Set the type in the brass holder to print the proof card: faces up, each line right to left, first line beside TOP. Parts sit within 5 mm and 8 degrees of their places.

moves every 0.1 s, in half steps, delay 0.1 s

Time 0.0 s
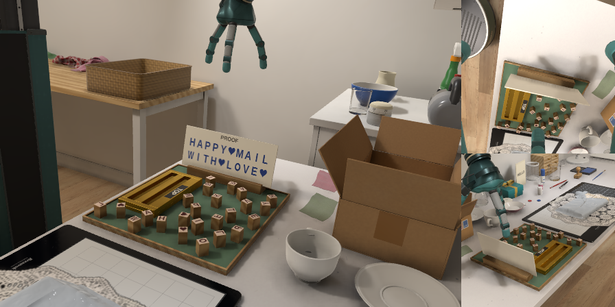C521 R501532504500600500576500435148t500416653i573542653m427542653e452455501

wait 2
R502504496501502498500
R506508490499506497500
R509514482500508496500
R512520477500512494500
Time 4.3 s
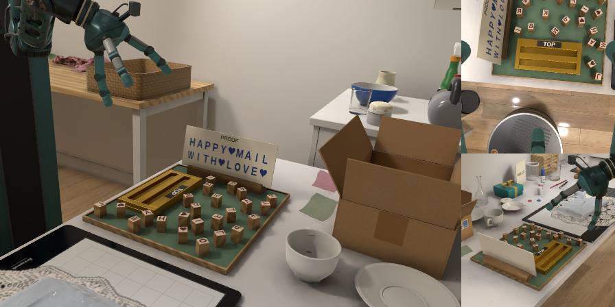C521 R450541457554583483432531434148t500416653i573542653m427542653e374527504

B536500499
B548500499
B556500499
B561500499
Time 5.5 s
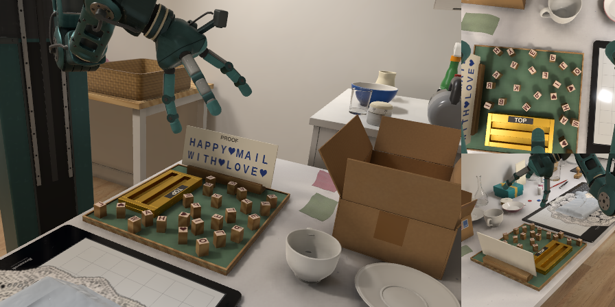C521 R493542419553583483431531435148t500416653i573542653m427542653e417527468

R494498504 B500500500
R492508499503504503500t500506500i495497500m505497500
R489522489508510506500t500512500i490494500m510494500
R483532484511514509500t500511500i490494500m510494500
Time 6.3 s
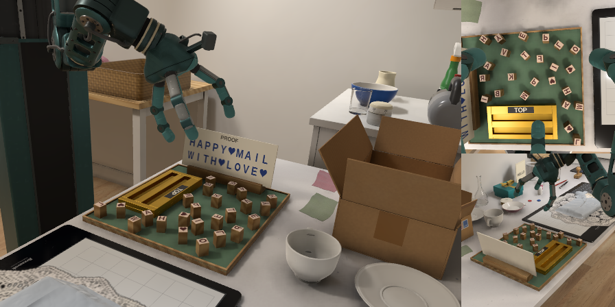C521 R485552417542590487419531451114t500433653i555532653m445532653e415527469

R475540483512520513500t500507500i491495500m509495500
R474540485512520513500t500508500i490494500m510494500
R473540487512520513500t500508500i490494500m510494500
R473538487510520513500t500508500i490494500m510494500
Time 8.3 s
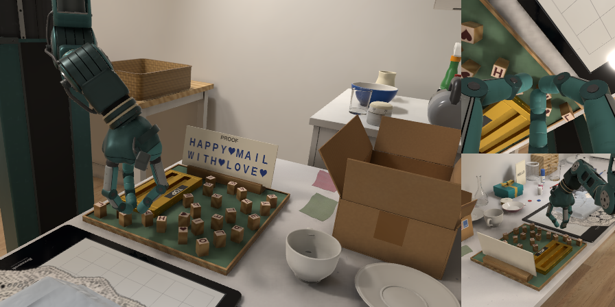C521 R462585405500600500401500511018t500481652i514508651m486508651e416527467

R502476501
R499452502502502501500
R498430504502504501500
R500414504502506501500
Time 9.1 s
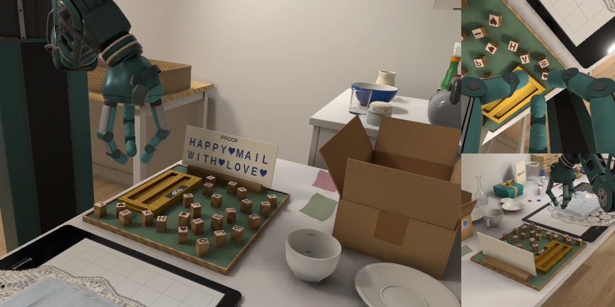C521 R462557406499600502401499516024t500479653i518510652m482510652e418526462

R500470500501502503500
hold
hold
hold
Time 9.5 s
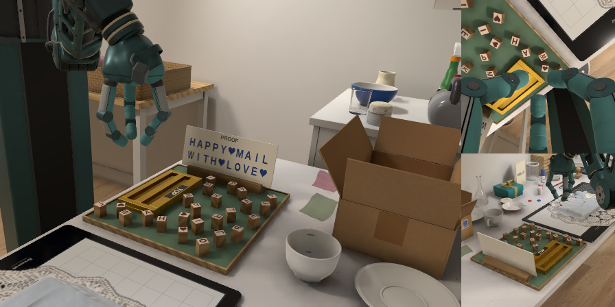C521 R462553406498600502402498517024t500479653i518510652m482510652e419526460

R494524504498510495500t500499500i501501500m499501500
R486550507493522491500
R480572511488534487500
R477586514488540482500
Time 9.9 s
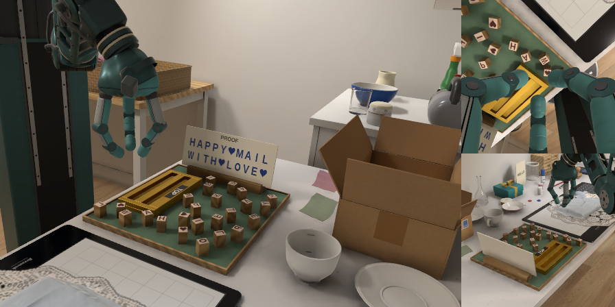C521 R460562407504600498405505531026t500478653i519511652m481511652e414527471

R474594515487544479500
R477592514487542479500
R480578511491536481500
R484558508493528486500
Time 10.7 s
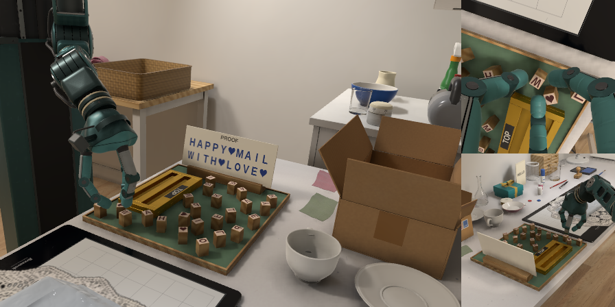C521 R454585411519597484425525561027t500478653i519511652m481511652e405526491

R513510501
R524520505500498500500
R518526503
R506528500t500503500i498499500m502499500
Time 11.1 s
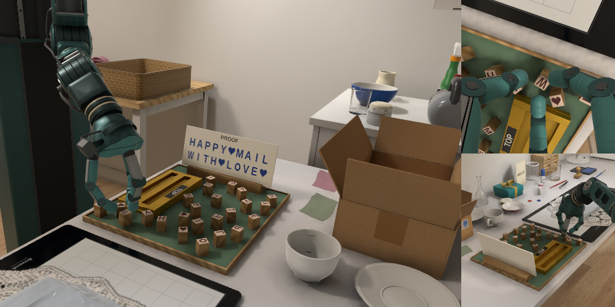C521 R457588411519597485424524561027t500478653i519511652m481511652e405526490

R500520500t500505500i496498500m504498500
Rt500505500
Rt500505500i496498500m504498500
R497500501t500501499i498499499m502499499
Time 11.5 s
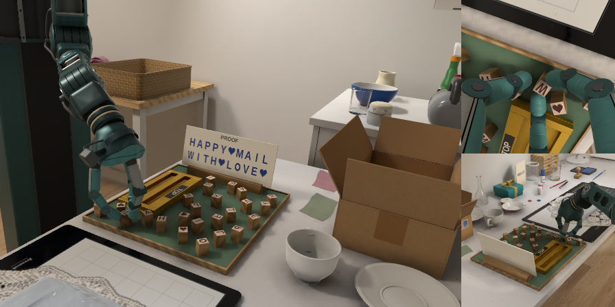C521 R457591411519597485424525561019t500484653i516509653m484509653e405526489

R499494502t500503498i494497497m506497497
R499480502499498502500t500504497i492495495m508495495
R499460502496484505500t500504498
R500448504494464508500
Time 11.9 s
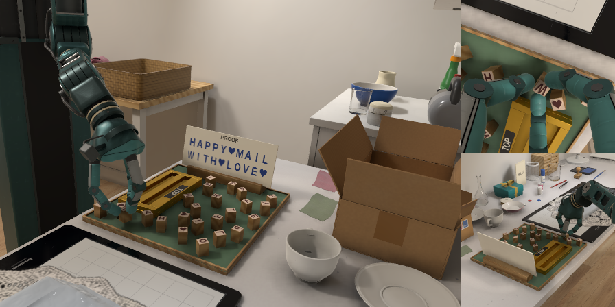C521 R457587412518597484421524557014t500488650i515509652m485509652e405526490

R501462507491438516500i493496497m507496497
R502484512489416521500
R502496512488406525500
R502498512490402524500
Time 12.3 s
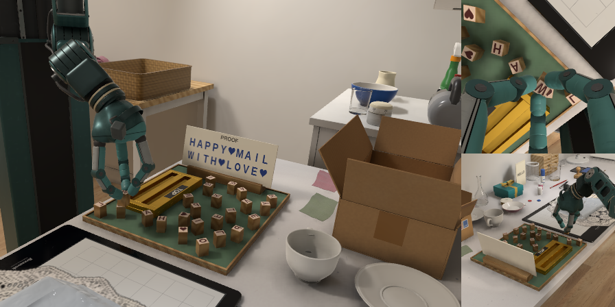C521 R457581414512598485401513504014t500489650i515509652m485509652e408527485

R500500511492402525500
R499500513492402525500
R501500513495402524500
R501500513493402523500
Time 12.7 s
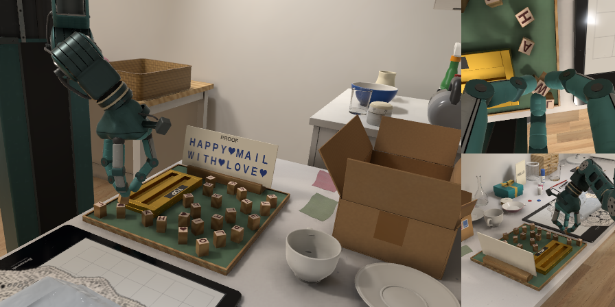C521 R456581417506599485423494436014t500489650i515509652m485509652e412528474

R498502514479404519500
R498502516467408512500
R497500518461410512500
R498500516460410514500
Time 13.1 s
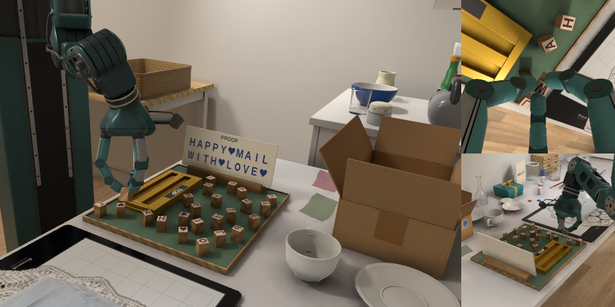C521 R456581419510594468482470406014t500489650i515509652m485509652e411528476

R498500516465408518500
R498502514469408524500
R501502513473408530500
R501500513477408534500
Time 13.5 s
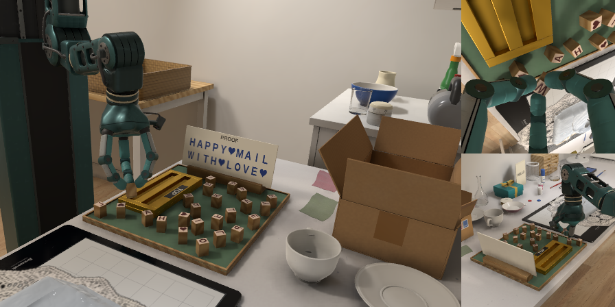C521 R456582422521587456549452428014t500489650i515509652m485509652e406527481

R499500513480408537500
R499500513483408541500
R499500513488410545500
R500498511494412547500
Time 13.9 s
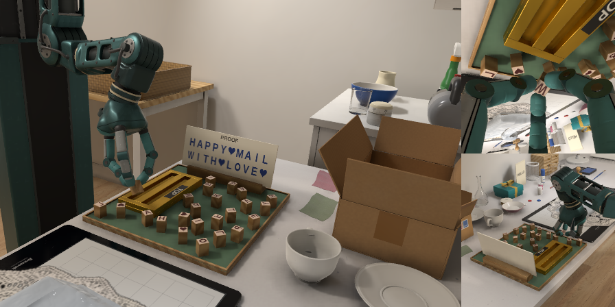C521 R456581425523589462593468484014t500489650i515509652m485509652e404527480

R503498510501414550500
R503500510506418554500
R503500510512420559500
R505500509519424564500
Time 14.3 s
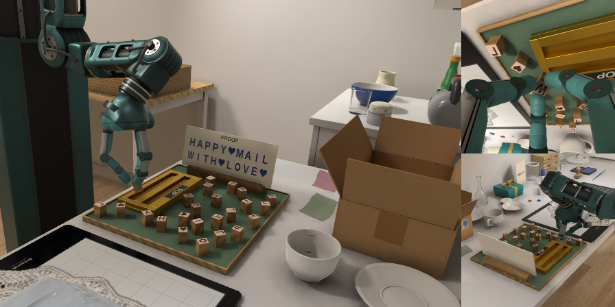C521 R456581428506597476590506543014t500489650i515509652m485509652e408528477

R505500509527428565500
R503500508531430562500
R501500507525438545500
R500500506517448527500
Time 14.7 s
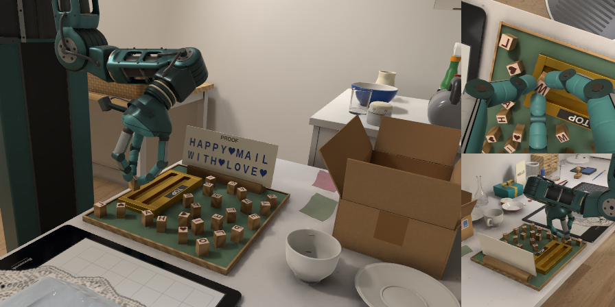C521 R456581429472595489550524583014t500489650i515509652m485509652e418527473

R498500506511470511500
hold
R500500500
hold
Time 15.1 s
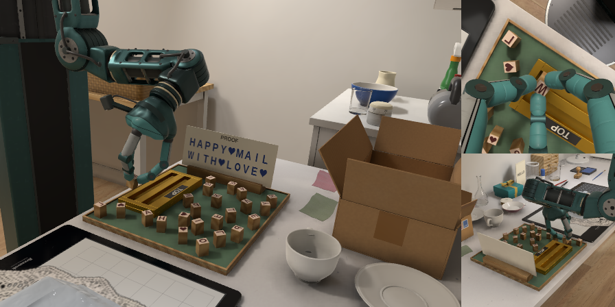C521 R456581430469594489537522590014t500489650i515509652m485509652e418527473

R501500498500500500500
R500500500
hold
hold
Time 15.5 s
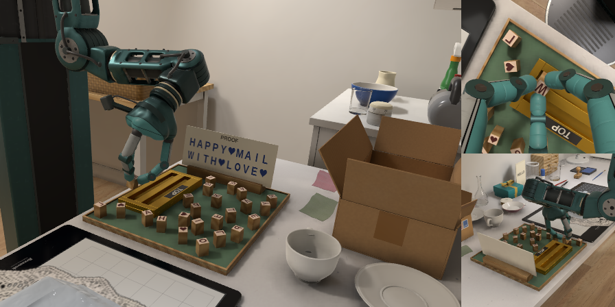C521 R456581430469594489537522590014t500489650i515509652m485509652e418527473

hold
hold
hold
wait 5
R500514500
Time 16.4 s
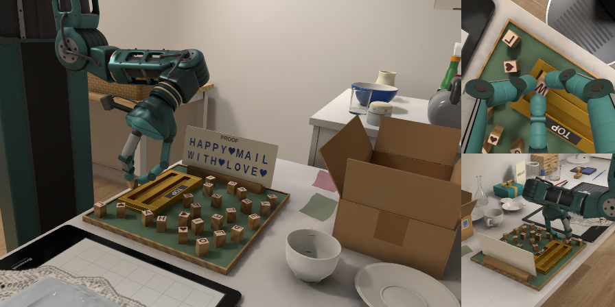C521 R456581430469594489537522590014t500489650i515509652m485509652e418527473

R500526500
R500528500
R500520500
R503512499
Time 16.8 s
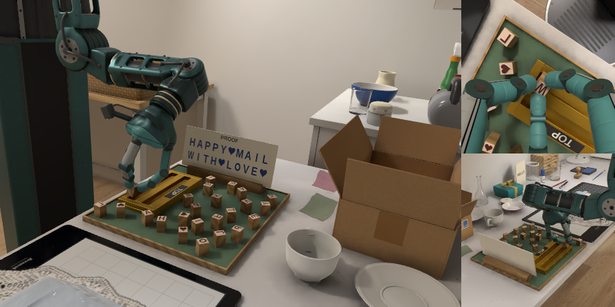C521 R456587430469594489537522590014t500489650i515509652m485509652e418527473

R505504498
R505502498501500498500
R503502497498500495500
R496504500493500484500
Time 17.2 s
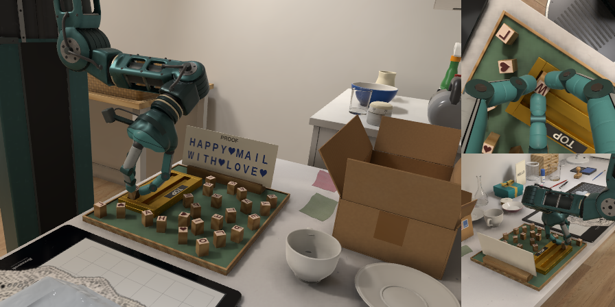C521 R457588430470595489537522590014t500489650i515509652m485509652e418527473

R490506504487500473500
R487508505486500471500
R488508504488500476500
R492506503495500487500
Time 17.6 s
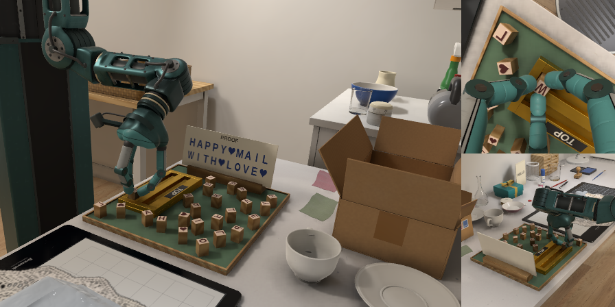C521 R455589430489597480542522588014t500489650i515509652m485509652e407527477

R497502501
R500500500500500500500
hold
hold
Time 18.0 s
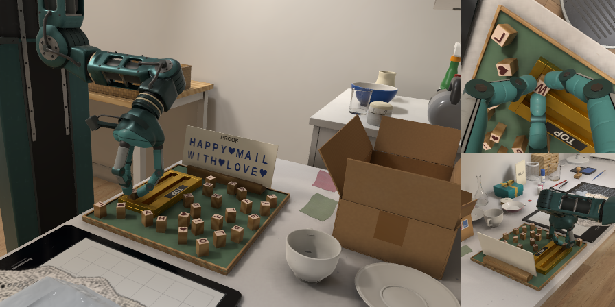C521 R455589430491597480542522588014t500489650i515509652m485509652e405527477

hold
hold
hold
hold
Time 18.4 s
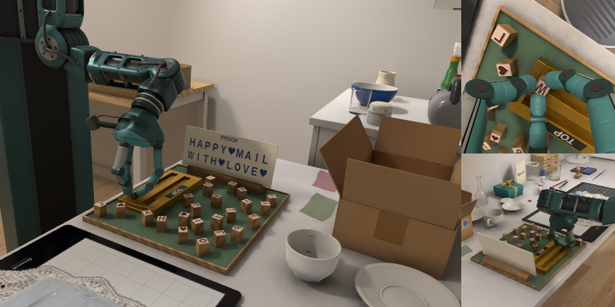C521 R455589430491597480542522588014t500489650i515509652m485509652e405527477

hold
hold
hold
hold
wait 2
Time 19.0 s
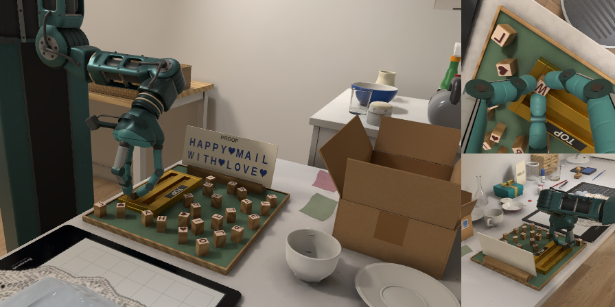C521 R455589430491597480542522588014t500489650i515509652m485509652e405527477

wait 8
R500502500t500498500i495497497m505497497
R500502500500502500500t500494502i499500499m501499499
Rt500490503i503502501m497502501
Ri504502501m497502501
R500498500500502500500t500495501i504502501m497502501
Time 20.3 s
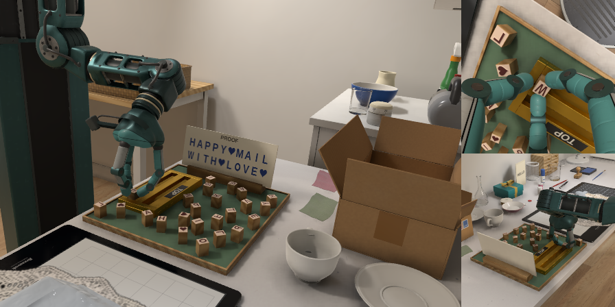C521 R455589430490597480543522588022t500481652i517510652m483510652e406527477

R500492500i502501500m498501500
R503482499498498499500m499500500
R513466490498488499500
R527456481497474497500
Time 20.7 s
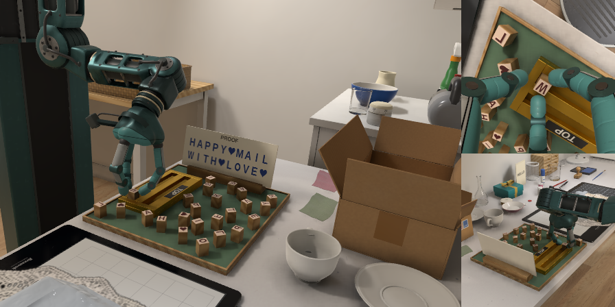C521 R455587430491597479542523588027t500478652i519511652m481511653e405527477

R543462468493458495500
R556476458492446494500
R565488453489440495500
R567496454487440495500
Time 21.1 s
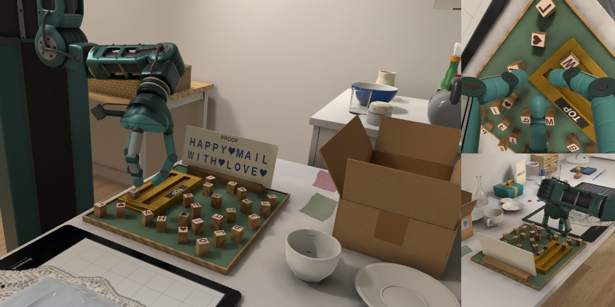C521 R466580422502596474512526596027t500478652i519511652m481511653e405527478

R565500453483440495500
R565500453480440496500
R567504454479440498500
R564508455479444498500
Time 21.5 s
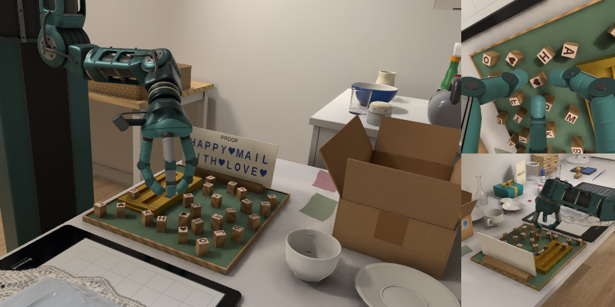C521 R480579412517593466471538588027t500478652i519511652m481511653e407527477

R547522465481458499500
R528532479487474499500
R514524493
R503508497498496499500
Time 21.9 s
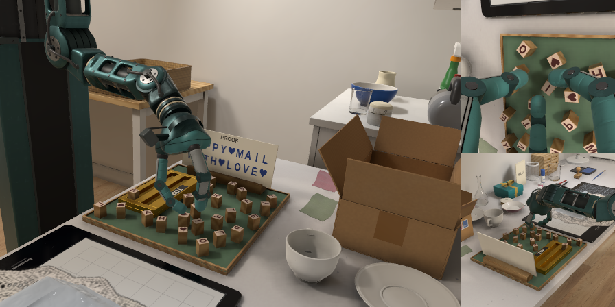C521 R489584405526589462449547572027t500478652i519511652m481511653e411528476

hold
hold
R505510513
R509520521
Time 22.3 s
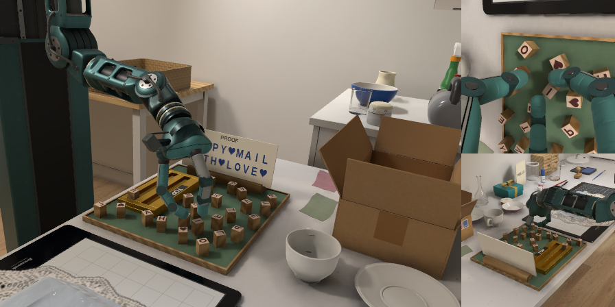C521 R489584405527588461449547572027t500478652i519511652m481511653e411528476

R507528516
R504528506t500503500i498499500m503498500
R501520503t500505500i496498500m505497500
R500510500t500505500
